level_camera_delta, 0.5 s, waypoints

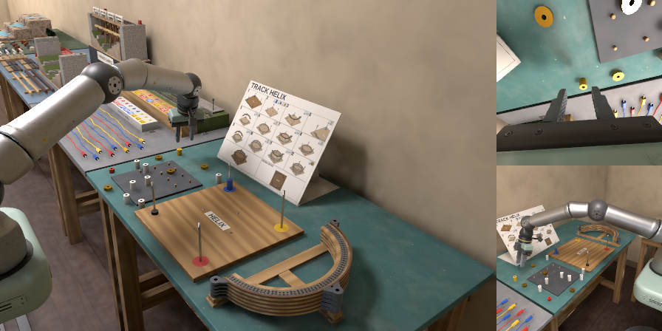R -208 603 1417, -15 93 32, -92 0 -40, 39. Base. Camera 691, 1 45 89, 100 -3 0

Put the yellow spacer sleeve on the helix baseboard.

R475523538508535501500 B500500500
